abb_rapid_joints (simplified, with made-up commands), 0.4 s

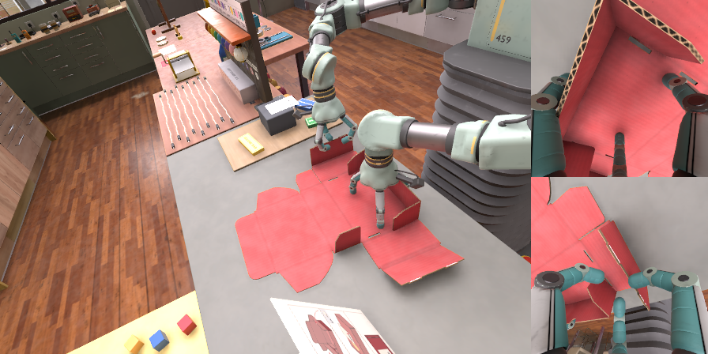R joints 84 44 -91 100 -116 90 6, 506 -186 72, 2 20 -98, -92 -39 -10, 40, tips 0 -31 132, 19 11 128, -27 16 132. L joints 83 13 -99 82 -122 95 94, 512 28 18, -4 0 -100, 59 80 -2, 132, tips 0 74 147, 64 -37 147, -65 -37 147. Torso joints 387. Base. Camera 864 428 650, -14 -72 -68, -89 39 -23
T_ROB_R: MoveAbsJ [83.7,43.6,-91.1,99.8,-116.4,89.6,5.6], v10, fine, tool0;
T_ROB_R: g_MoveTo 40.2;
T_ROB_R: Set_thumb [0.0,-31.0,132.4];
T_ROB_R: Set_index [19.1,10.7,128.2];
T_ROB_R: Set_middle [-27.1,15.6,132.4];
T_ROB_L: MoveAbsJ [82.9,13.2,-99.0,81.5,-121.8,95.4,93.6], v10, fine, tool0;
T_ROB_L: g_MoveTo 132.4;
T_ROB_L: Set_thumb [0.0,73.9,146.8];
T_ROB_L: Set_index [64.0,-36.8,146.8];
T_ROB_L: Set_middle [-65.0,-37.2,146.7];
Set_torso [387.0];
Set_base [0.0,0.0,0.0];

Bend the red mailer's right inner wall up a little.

T_ROB_R: MoveAbsJ [83.4,43.4,-91.0,99.1,-116.0,89.3,5.1], v10, fine, tool0;
T_ROB_R: g_MoveTo 45.0;
T_ROB_R: Set_thumb [0.0,-30.9,132.4];
T_ROB_R: Set_index [25.6,14.8,134.0];
T_ROB_R: Set_middle [-27.1,15.0,132.6];
T_ROB_L: MoveAbsJ [81.2,12.4,-99.7,78.4,-120.7,95.1,91.2], v40, fine, tool0;
T_ROB_L: g_MoveTo 115.8;
T_ROB_L: Set_thumb [0.0,61.4,149.4];
T_ROB_L: Set_index [56.0,-33.8,148.8];
T_ROB_L: Set_middle [-51.5,-30.2,148.7];
